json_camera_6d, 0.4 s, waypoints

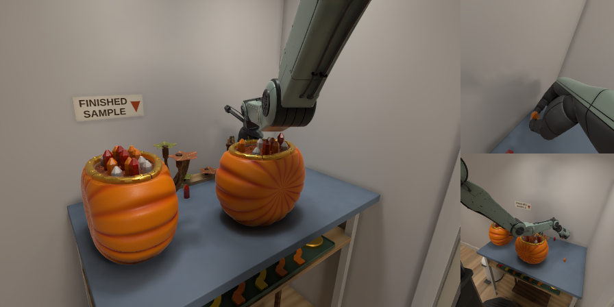R 45 -15 1110, -37 79 50, 53 -26 81, 2, tips 19 42 148, 21 73 150, 8 54 77, -13 50 68. Base. Camera 414, 2 -95 -31
{"arm": {"position": [0.045, -0.015, 1.110], "rotation": [-0.760, -0.563, 0.324, 0.534, -0.257, 0.805], "gripper": 0.002, "thumb": [0.019, 0.042, 0.148], "index": [0.021, 0.073, 0.150], "middle": [0.008, 0.054, 0.077], "ring": [-0.013, 0.050, 0.068]}, "base": [0.000, 0.000, 0.000]}

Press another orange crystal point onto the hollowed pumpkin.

{"arm": {"position": [0.050, -0.085, 1.059], "rotation": [-0.861, -0.497, 0.107, 0.283, -0.295, 0.913], "gripper": 0.000, "thumb": [0.021, 0.059, 0.142], "index": [0.024, 0.056, 0.144], "middle": [0.008, 0.054, 0.076], "ring": [-0.013, 0.051, 0.067]}, "base": [0.000, 0.000, 0.000]}
